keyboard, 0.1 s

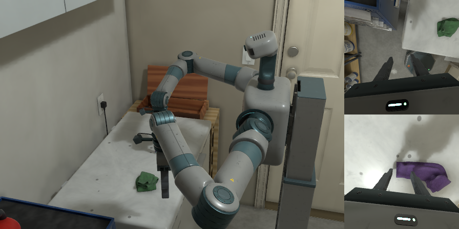R -69 968 1574, 1 100 7, 13 -7 99, 64. L -41 812 1034, 0 100 0, -4 0 100, 63. Base. Camera 1854, -1 45 89, 100 2 0

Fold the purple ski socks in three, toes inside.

R> f5 w1
